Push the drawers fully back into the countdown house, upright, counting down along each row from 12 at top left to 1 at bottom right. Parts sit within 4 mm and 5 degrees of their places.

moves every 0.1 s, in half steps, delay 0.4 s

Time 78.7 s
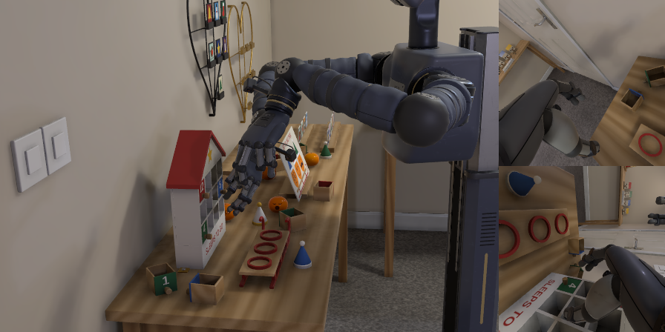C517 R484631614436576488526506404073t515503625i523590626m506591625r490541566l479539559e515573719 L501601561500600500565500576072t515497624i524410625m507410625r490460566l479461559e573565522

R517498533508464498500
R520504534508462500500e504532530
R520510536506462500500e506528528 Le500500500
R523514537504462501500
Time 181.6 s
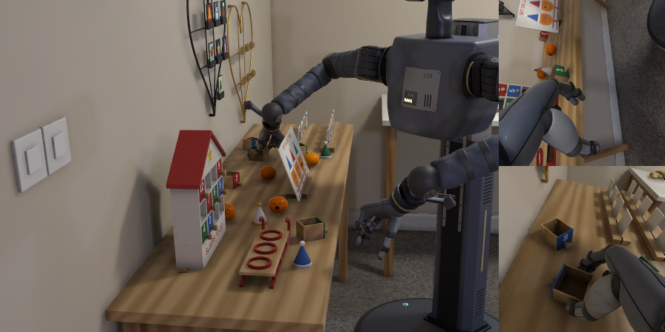C517 R505659824462591519545500589049t515512625i524575626m506576626r490540566l478539559e573584829 L566659599461591485534500406072t515497624i524410626m506410626r490460566l479461559e662581577

R488428464500472500500i499491499l501500498
R484430450500466500500r500500497l500500498
R480440441500464500500e507498502
R477448434498464501500r500501497l500500498
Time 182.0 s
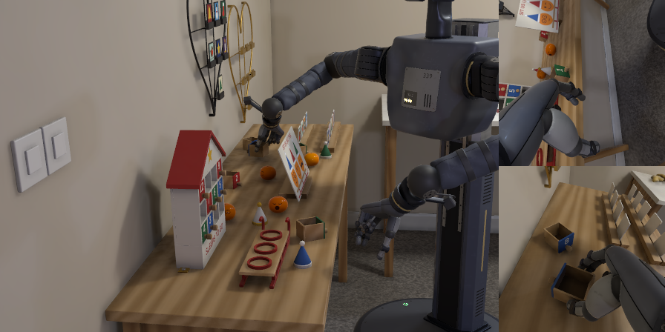C517 R504654822462591517542500591045t515515624i523575625m506575625r490540563l479540557e575583829 L566659599461591485534500406072t515497624i524410626m506410626r490460566l479461559e662581577

R476454428498464499500
R474460422498464499500r500501497l500501498
R473466416498464499500
R472472412498464501500
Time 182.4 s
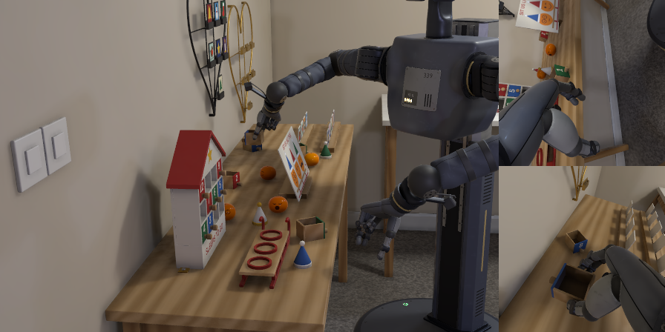C517 R500639810459591507517501599045t515515624i523575625m506575625r490540560l479540554e578582830 L567659598461591485534500406072t515497624i524410626m506410626r490460566l479461559e662581577

R472480412498466499500m500491498r500501499l500501498
R472486412498466499500e447494481
R471492410498464501500e446498476
R473498410500464500500r500501499
